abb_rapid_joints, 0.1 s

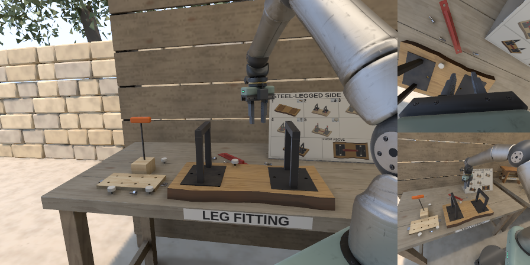R joints 15 40 -11 76 8 66 -16, 605 -227 190, -1 0 -100, -19 -98 0, 36. Torso joints 509. Camera -85 379 355, 86 -45 -22, -47 -88 -4
MoveAbsJ [14.8,39.5,-11.4,75.7,7.5,66.2,-15.8], vmax, fine, tool0;
g_MoveTo 35.8;
Set_torso [508.7];

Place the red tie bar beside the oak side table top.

MoveAbsJ [14.9,48.5,-9.5,65.7,7.6,66.6,-18.0], vmax, fine, tool0;
